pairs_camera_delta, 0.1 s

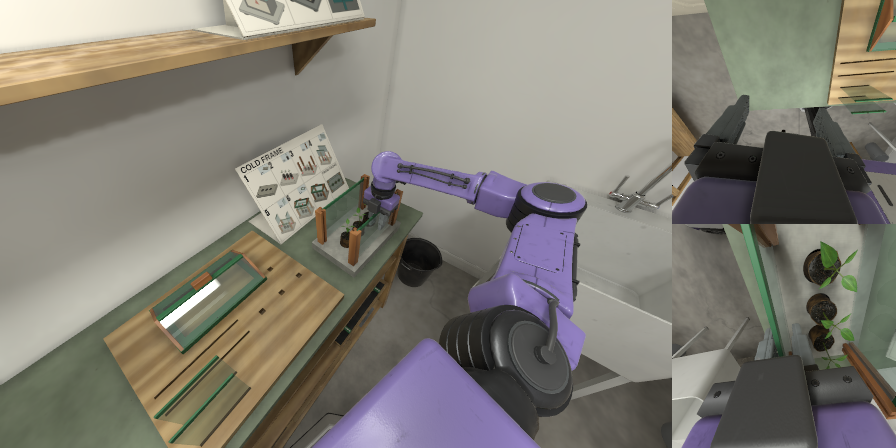R 133 -4 778, 0 70 72, -76 -47 45, 24. L -562 260 174, 0 70 72, 80 -43 42, 94. Base. Head -37 46. Camera 686, 0 -70 -72

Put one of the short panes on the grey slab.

R: position x=+0 y=-29 z=-30 | L: position x=+0 y=+0 z=+0 | base forward=+0 left=+0 turn_left=+0.0
